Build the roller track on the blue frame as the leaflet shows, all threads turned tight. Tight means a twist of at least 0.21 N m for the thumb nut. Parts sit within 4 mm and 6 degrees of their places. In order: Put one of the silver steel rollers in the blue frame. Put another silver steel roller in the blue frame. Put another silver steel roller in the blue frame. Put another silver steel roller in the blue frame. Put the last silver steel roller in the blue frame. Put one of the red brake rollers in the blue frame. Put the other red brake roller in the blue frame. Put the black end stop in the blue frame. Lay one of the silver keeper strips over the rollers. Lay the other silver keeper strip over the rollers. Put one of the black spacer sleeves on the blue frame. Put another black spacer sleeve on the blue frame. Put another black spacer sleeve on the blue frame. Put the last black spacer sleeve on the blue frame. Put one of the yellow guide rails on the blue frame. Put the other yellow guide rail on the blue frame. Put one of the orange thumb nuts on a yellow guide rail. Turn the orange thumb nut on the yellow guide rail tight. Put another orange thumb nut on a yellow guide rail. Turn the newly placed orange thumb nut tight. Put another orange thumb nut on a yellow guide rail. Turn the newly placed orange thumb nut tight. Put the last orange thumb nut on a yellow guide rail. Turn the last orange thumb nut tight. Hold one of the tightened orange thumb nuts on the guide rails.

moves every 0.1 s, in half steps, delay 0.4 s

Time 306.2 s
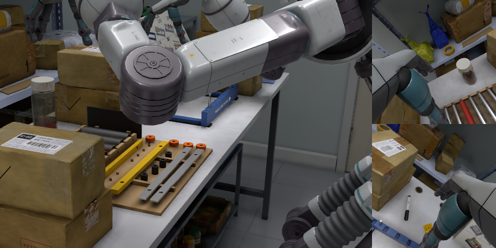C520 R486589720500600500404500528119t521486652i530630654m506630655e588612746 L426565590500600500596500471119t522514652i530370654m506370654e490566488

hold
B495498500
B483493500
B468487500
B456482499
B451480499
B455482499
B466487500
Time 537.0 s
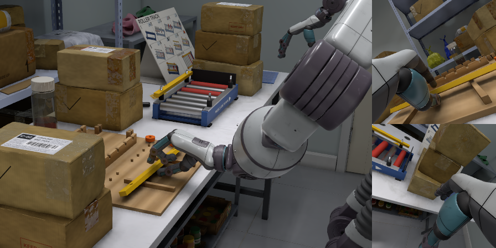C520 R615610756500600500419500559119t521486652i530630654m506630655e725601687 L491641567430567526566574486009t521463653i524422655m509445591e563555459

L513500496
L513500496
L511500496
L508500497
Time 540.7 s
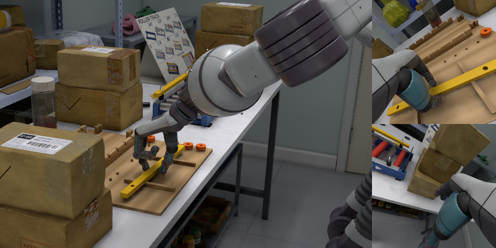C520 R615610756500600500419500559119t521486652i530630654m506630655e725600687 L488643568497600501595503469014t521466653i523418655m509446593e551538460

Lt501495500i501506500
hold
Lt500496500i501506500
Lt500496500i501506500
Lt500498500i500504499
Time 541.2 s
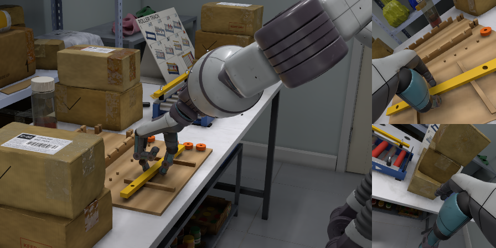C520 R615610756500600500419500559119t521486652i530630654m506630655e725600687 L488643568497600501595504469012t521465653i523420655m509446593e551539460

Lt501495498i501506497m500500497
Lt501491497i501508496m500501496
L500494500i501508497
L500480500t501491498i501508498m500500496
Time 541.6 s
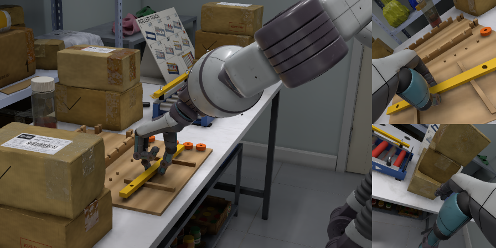C520 R615610756500600500419500559119t521486652i530630654m506630655e725600687 L488643568497600501595504469006t521462654i524425656m509446593e551539460

L500466500m500500496
L500460500m500500496
L500448500m500500496
L500432500
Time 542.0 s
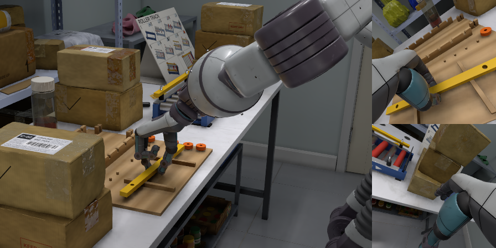C520 R615610756500600500419500559119t521486652i530630654m506630655e725600687 L488642568497600501595504470005t522461653i524425654m509447589e551538460

L503414508m500500496
L508402524e496466494
L518410549m500499497
L528436577
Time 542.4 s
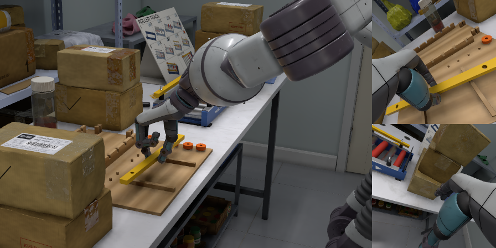C520 R615610756500600500419500559119t521486652i530630654m506630655e725600687 L488633568496600501595504469005t522461653i524425655m509446584e553535458

L536466601499498497500
L538486611m500499498e424536574
L539496614e422538584
L539498614e424540592
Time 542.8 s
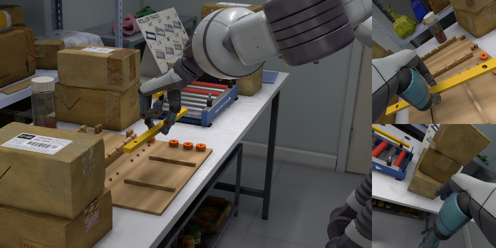C520 R615610756500600500419500559119t521486652i530630654m506630655e725601687 L491614576496600502595504470005t522461653i524425655m509445580e550530459

L541498613e428544598
L541496613499498502500e433544605
L541496613e437542611
L540496612e443540617
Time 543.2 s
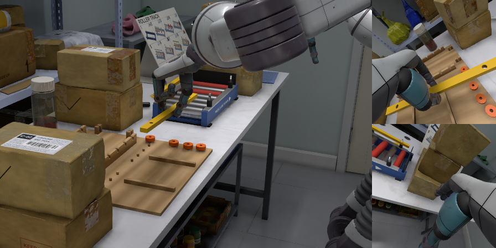C520 R615610756500600500419500559119t521486652i530630654m506630655e725601687 L499612599497600501596503471006t522461653i524425655m509444578e535538475

L540500612e448540620
L540498612e455536623
L541496613500498500500e463532627
L540496612e471530629
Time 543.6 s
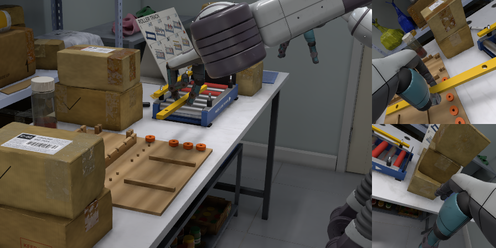C520 R615610756500600500419500559119t521486652i530630654m506630655e725600687 L507611619497600501596503472006t522461653i524425655m509444578e525545492

L541496613e477530630
L542498611e484526629
L540496610e491522628
L540496610502498501500e498518627
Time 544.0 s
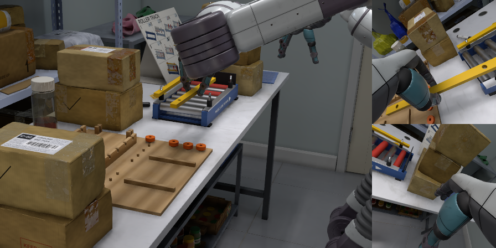C520 R615610756500600500419500559119t521486652i530630654m506630655e725600687 L516611645497600501596503473006t522461653i524425655m509444578e514554524

L540496612502498501500e505518626
L541496613e513514625
L540496612e519510622
L540498610e524508620
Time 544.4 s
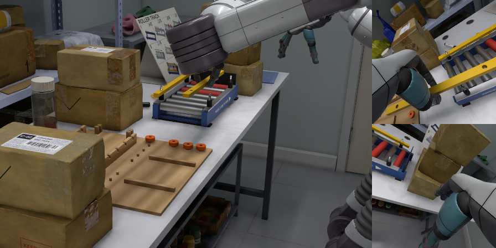C520 R615610756500600500419500559119t521486652i530630654m506630655e725601687 L524610667497600501596503473006t522461653i524425655m509444578e512558550

L539506605e527510610
L535518594502498501500e532512597
L526530572e530514569
L515536541
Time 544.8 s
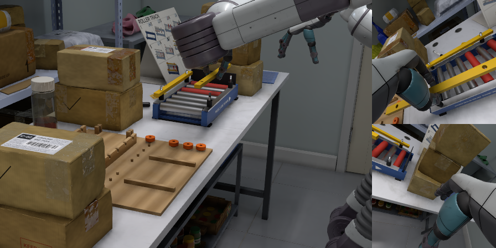C520 R615610756500600500419500559119t521486652i530630654m506630655e725600687 L532610687497600501596503474006t522461653i524425655m509444578e514560569

L505532516
L501518503
hold
hold
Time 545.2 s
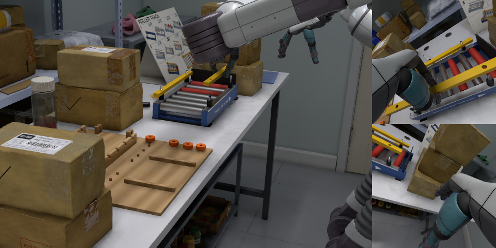C520 R615610757500600500419500559119t521486652i530630654m506630655e725600687 L538614705497600501597503475006t522461653i524425655m509444578e520563589

hold
L500512496
L499522493503502499500
L498524495
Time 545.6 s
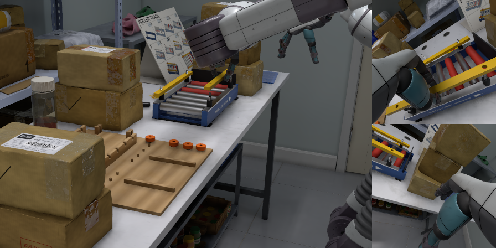C520 R615610756500600500419500559119t521486652i530630654m506630655e725600687 L539617706497600501597504475006t522461653i524425655m509444578e522565591

L497516496
L500514500
L500512500
L500506500
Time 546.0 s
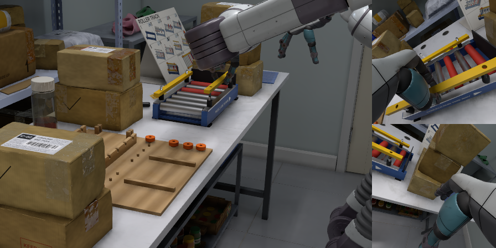C520 R615610756500600500419500559119t521486652i530630654m506630655e725600687 L539620705497600502596504474006t522461653i524425655m509444578e522567589

hold
hold
L500500500
hold
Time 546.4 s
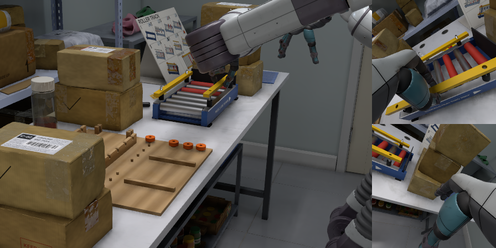C520 R615610756500600500419500559119t521486652i530630654m506630655e725600687 L539623705497600503596504474006t522461653i524425655m509444578e523568589

L502504501
L502508501497500501500e499496506
L500512500e499498506
L499510502e501500503
L500512500e503504499
